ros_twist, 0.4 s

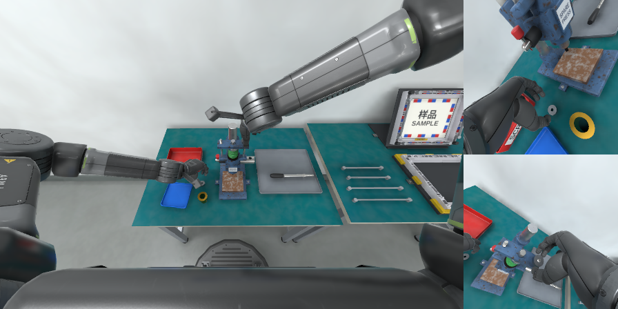R 430 -48 1057, 0 1 -100, 100 -6 0, 30, tips 15 24 124, 23 69 126, 6 69 125, -10 40 66, -21 40 59. L 420 145 812, -1 0 -100, -87 50 0, 41, tips 15 -19 125, 24 -75 125, 6 -75 125, -10 -40 66, -21 -39 59. Base. Head 0 52. Camera 70 0 1443, 61 0 -79, 0 -100 0

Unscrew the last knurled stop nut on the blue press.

right_twist: {linear: {x: 0.001, y: 0.001, z: -0.002}, angular: {x: -0.02, y: -0.01, z: -2.22}}
right_gripper: {position: 0.030}
right_thumb: {thumb_x: 0.000, thumb_y: 0.000, thumb_z: 0.000}
right_index: {index_x: 0.000, index_y: 0.000, index_z: 0.000}
right_middle: {middle_x: 0.000, middle_y: 0.000, middle_z: 0.000}
right_ring: {ring_x: 0.000, ring_y: 0.000, ring_z: 0.000}
right_little: {little_x: 0.000, little_y: 0.000, little_z: 0.000}
left_twist: {linear: {x: 0.001, y: 0.002, z: -0.001}, angular: {x: 0.00, y: 0.00, z: 0.00}}
left_gripper: {position: 0.041}
left_thumb: {thumb_x: 0.000, thumb_y: 0.000, thumb_z: 0.000}
left_index: {index_x: 0.000, index_y: 0.000, index_z: 0.000}
left_middle: {middle_x: 0.000, middle_y: 0.000, middle_z: 0.000}
left_ring: {ring_x: 0.000, ring_y: 0.000, ring_z: 0.000}
left_little: {little_x: 0.000, little_y: 0.000, little_z: 0.000}
cmd_vel: {linear: {x: 0.000, y: 0.000}, angular: {z: 0.000}}
head: {pan: 0.00, tilt: 0.00}
